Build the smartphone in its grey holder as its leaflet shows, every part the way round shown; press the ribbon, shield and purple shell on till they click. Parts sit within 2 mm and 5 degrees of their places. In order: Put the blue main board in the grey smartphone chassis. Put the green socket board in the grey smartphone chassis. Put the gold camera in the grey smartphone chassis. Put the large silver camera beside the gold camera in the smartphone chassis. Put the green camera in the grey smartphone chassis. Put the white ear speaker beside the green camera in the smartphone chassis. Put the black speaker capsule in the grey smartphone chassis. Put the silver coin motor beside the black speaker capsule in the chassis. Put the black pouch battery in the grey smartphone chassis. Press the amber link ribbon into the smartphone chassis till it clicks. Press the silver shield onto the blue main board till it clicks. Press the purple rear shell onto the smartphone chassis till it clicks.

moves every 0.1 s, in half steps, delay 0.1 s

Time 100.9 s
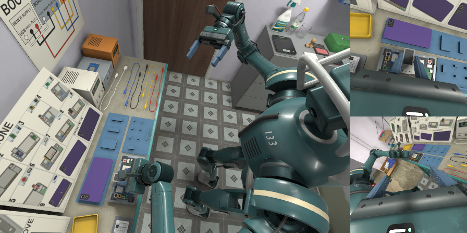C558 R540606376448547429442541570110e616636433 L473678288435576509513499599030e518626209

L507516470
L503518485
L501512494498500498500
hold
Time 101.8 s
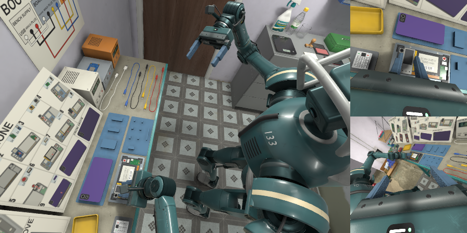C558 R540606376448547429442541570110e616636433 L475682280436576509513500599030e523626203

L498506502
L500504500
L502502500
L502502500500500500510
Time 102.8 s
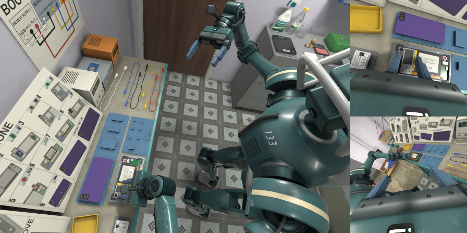C558 R540606376448547429442541570110e616636433 L475684280436576509513500599040e523626203

L500490500
hold
L498498500
L498500500500500500468
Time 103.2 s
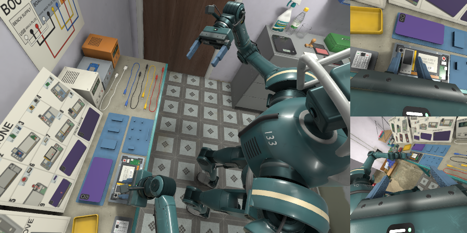C558 R540606376448547429442541570110e616636433 L475682280436576509513500599040e523626203

hold
hold
hold
hold
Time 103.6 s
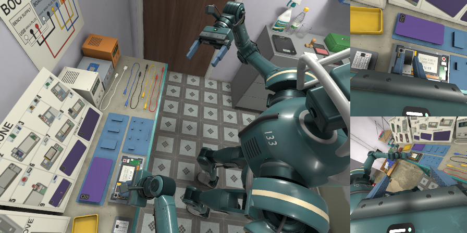C558 R540606376448547429442541570110e616636433 L475682280436576509513500599019e523626203

hold
hold
L500502500
L500506500
L500508500
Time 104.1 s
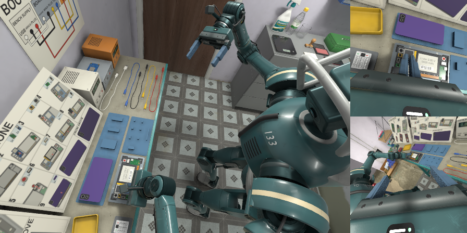C558 R540606376448547429442541570110e616636433 L475682280436576509513500599005e523626203

L500506500
L500506500
hold
L500506500
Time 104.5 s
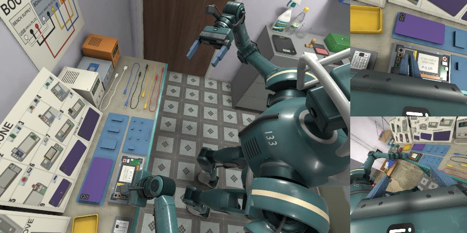C558 R540606376448547429442541570110e616636433 L474683280436576509513500599005e523626204

hold
hold
L500504500
L498494500500504498500
L498482500500510500540
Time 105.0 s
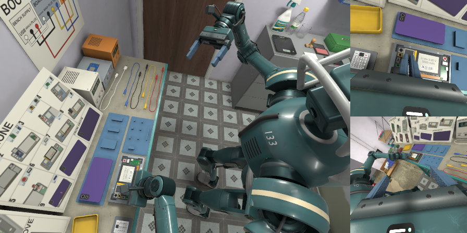C558 R540606376448547429442541570110e616636433 L475684280436576509514500599005e523626204

L493474504500520500540
L487478507500530500540
L481482508500534500540
L480486511500536500540
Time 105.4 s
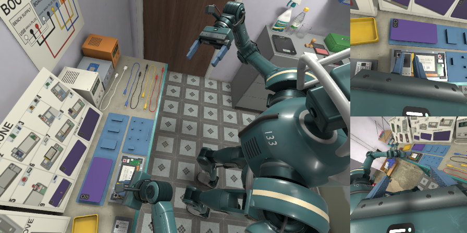C558 R540606376448547429442541570110e616636433 L472679281439576520531500595028e525624200

L478488511500538500540
L478490511500538500540
L476494512500538500536
L476496512500538500500
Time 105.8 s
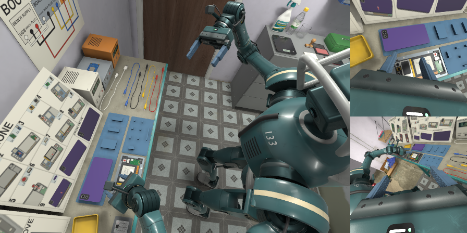C558 R540606376448547429442541570110e616636433 L468677284446577534554500584060e528621197

L476496512500536500500
L476498514498536500500
L474500514498538500500e481492517
L474500512500538500500e483496516
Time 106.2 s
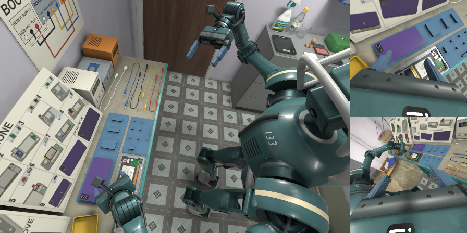C558 R540606376448547429442541570110e616636433 L463676286458577548575500566087e526621199

L476500512500538500500
L478504511498538498500
L478504513498538500500
L478504511500538500500
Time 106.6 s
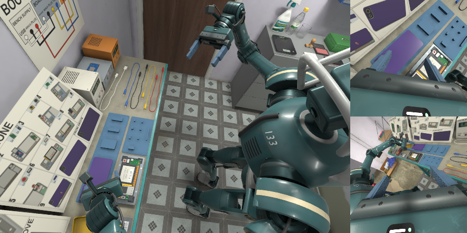C558 R540606376448547429442541570110e616636433 L457676289474578557591500542087e522621204

L478506511500536500500
L480508511500536500500
L481510508498536500500
L483510508498536500500
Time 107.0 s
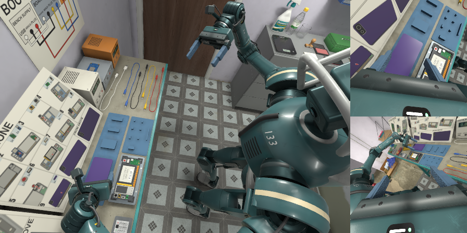C558 R540606376448547429442541570110e616636433 L452677292491578562599500514087e516625212

L489510507500530500500
L493510504500524500500
L496512501500516500500
L498510500500510500500
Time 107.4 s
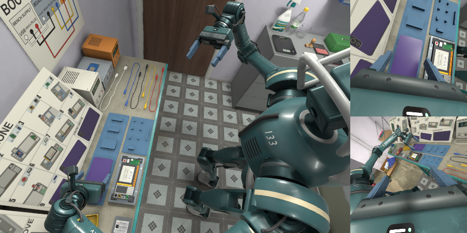C558 R540606376448547429442541570110e616636433 L450680293506578563600500491087e511627221

L500506500
hold
hold
hold
hold
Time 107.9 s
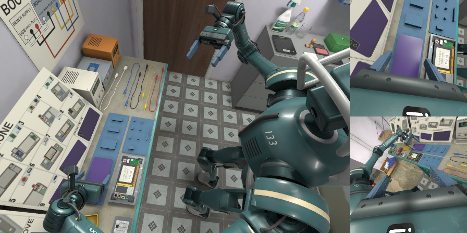C558 R540606376448547429442541570110e616636433 L450681293509578562599499486087e510628224

L500510500
L500520498
L500522500
L500518500
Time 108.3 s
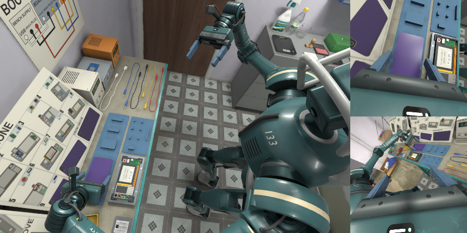C558 R540606376448547429442541570110e616636433 L449684293509578562599500486087e510629224

hold
hold
L500500500498500500495
hold
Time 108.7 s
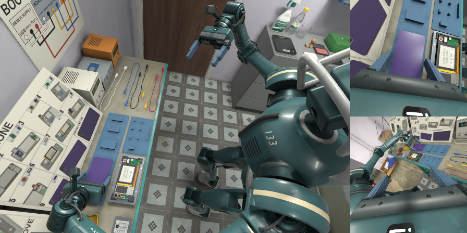C558 R540606376448547429442541570110e616636433 L449686293509578562599499486085e510630224

L500500500500500500495
hold
L500500500500500500495
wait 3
L500498500
L502486500
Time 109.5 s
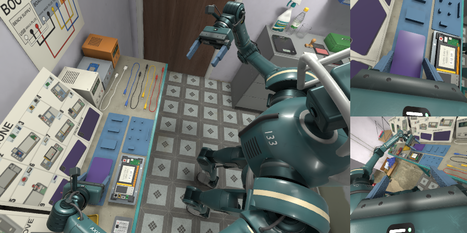C558 R540606376448547429442541570110e616636433 L449686293509578562599499486078e510630224

L508472500
L531464499
L553466500
L570474500
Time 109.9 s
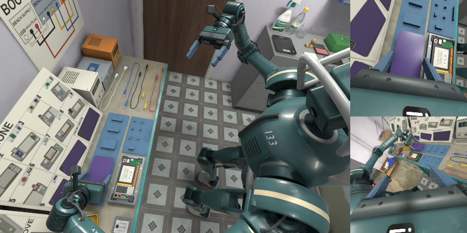C558 R540606376448547429442541570110e616636433 L453680293509578562599500487077e511628220

L580484502e531480446
L578494501
L568502501
L553512500
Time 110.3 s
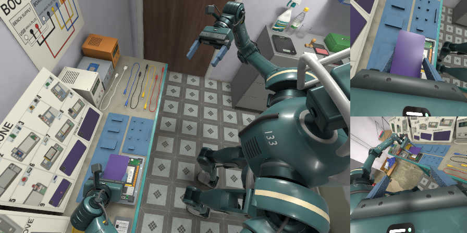C558 R540606376448547429442541570110e616636433 L467677293508578562599500487077e518624208

L541518501
L523518501
L508518500
L502512500
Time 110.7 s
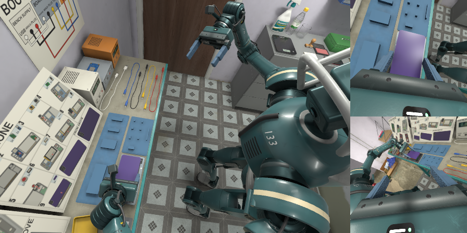C558 R540606376448547429442541570110e616636433 L478679293509578562599500487077e522624204

hold
L500500500
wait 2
L500504500
L500510498
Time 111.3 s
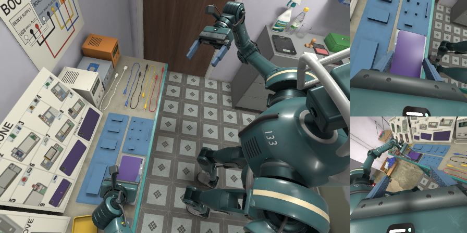C558 R540606376448547429442541570110e616636433 L478681293509578562599499486077e522624204

L500510498
L500508500
L502506502
L502506500
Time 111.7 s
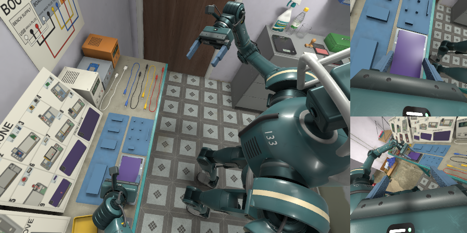C558 R540606376448547429442541570110e616636433 L478683293509578562599500486077e522625204

L500506500
L500506500
L500508500
L500510502
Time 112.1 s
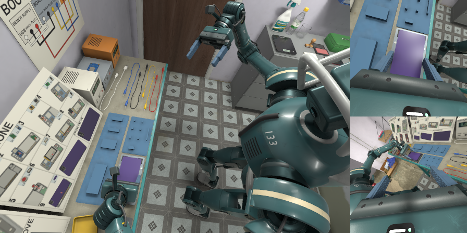C558 R540606376448547429442541570110e616636433 L479684293509578562599500486077e522625204

hold
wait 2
L500510502500500500514
L500510502500500500509
hold
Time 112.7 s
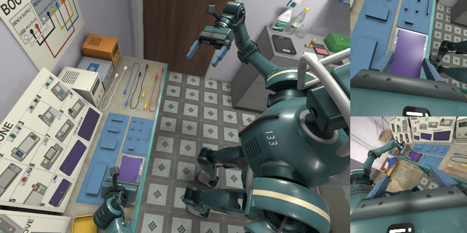C558 R540606376448547429442541570110e616636433 L478684293509578562599500486077e522625204

hold
hold
hold
hold
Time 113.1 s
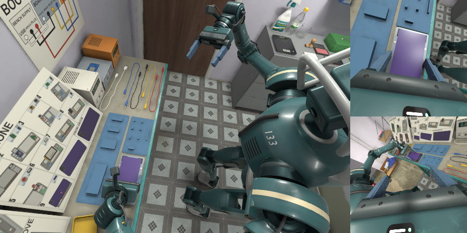C558 R540606376448547429442541570110e616636433 L479685294509578562599500486086e521626205

L500480498
L499458494500500500524
L498442484
L496434474
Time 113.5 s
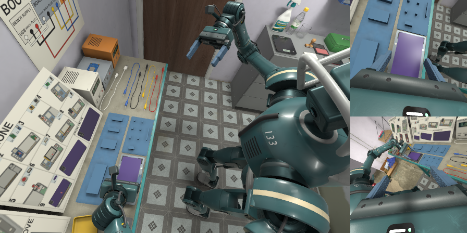C558 R540606376448547429442541570110e616636433 L478679293509578562599500486091e522624204

L495436470
L496444472
L497458476
L496468481
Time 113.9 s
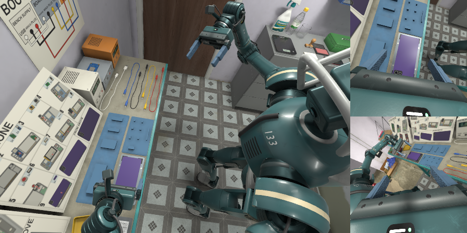C558 R540606376448547429442541570110e616636433 L478666286508578562599500487110e525620200

L497484488
hold
hold
L500500500
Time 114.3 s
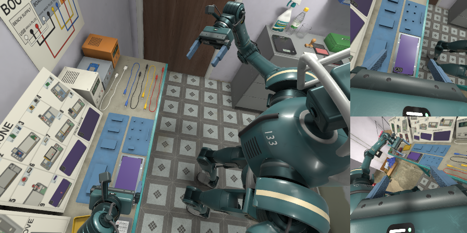C558 R540606376448547429442541570110e616636433 L477663284509578562599500486110e527619198

hold
hold
hold
hold
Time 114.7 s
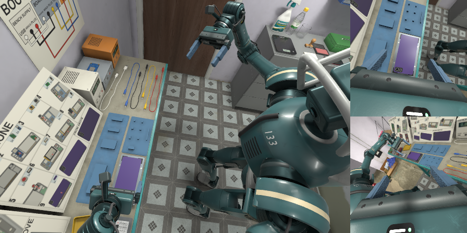C558 R540606376448547429442541570110e616636433 L477663284509578562599500486110e527619198

hold
hold
hold
hold
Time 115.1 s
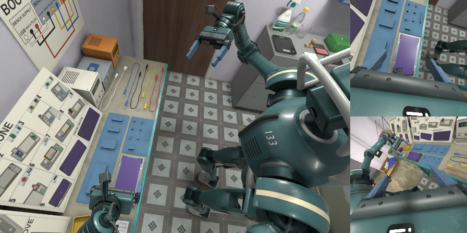C558 R540606376448547429442541570110e616636433 L477663284509578562599500486110e527619198

done
